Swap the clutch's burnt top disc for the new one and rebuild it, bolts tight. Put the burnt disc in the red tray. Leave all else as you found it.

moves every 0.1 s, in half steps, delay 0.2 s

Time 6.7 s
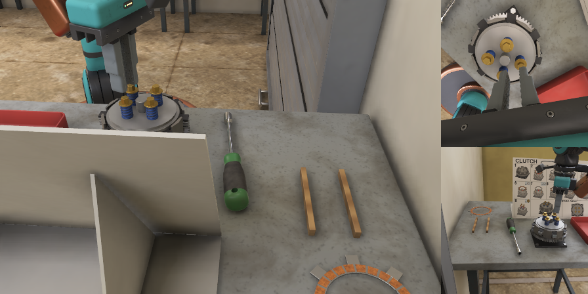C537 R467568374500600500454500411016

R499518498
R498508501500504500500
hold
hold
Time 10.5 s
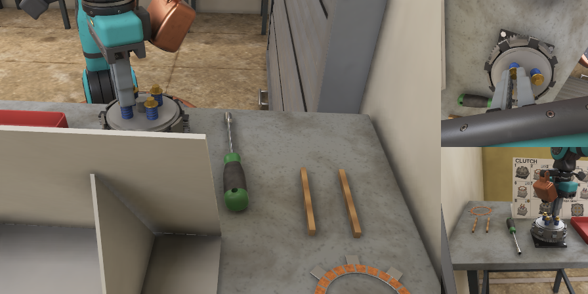C537 R467572372501600500446501584009

R498498501501452502500
hold
hold
hold
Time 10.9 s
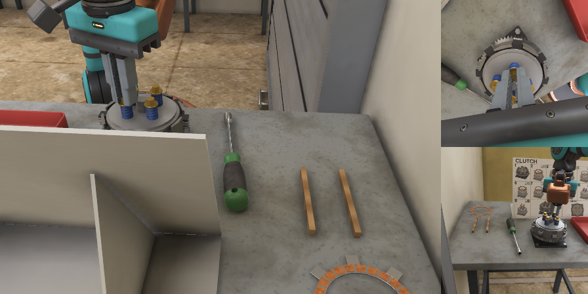C537 R467572372500600500410500544009

hold
hold
R498496501498500501510
R498492501500504500508
R498492501500524500500
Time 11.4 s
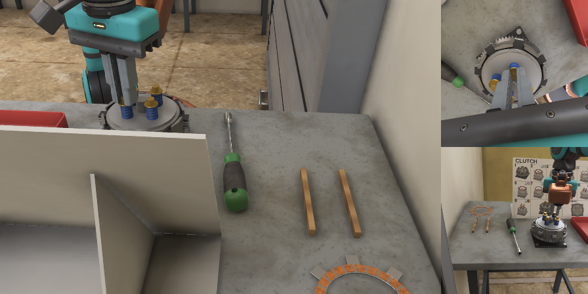C537 R467572372500600500409500541009

R498494501499550498500
R498496501500586500500
R498498501500616500500
R498498501500636500500
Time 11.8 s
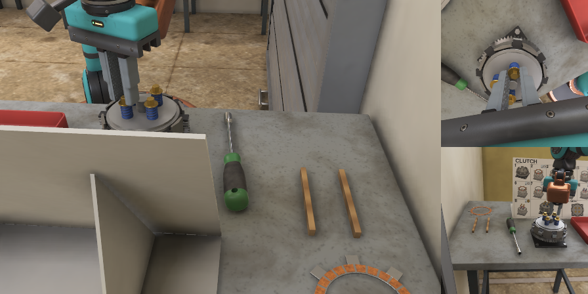C537 R467571372500600500414500550017

R500498503500644500500
R500498503500648500500
R500498503500650500500
R498498501500650500500
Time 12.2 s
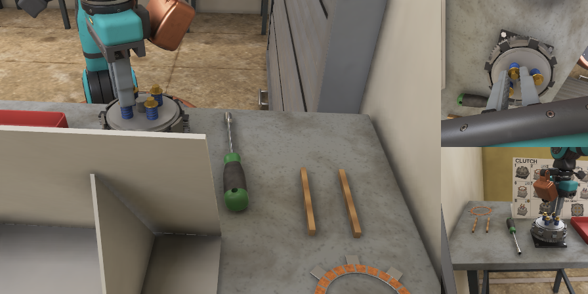C537 R467571372500600500463500593017

R498496501500650500500
R498496501500650500500
R500498503498650501500
R500498503498650501500
